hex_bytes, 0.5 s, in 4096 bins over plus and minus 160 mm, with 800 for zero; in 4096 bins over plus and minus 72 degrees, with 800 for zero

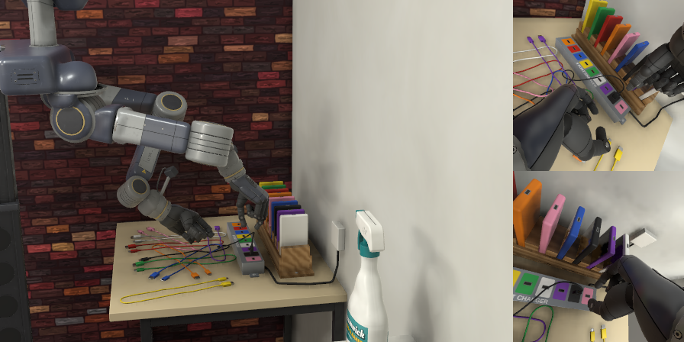R -21 613 1733, -14 99 1, 98 14 -13, 10, tips 15 29 125, 15 65 125, 7 43 74, -10 40 66, -21 39 60. L -130 646 1707, 71 55 -45, -34 -30 -89, 13, tips 17 -26 106, 18 -65 107, 6 -44 74, -10 -40 65, -21 -39 59. Base. Camera 739, 0 26 97, 100 1 0

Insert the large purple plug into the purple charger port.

7897D27B590088A903E5880080080080080080080080080080080080080080080084B8B67F97D3A8754CDD68008008007FE7E280F800800800801803812800800800800800800
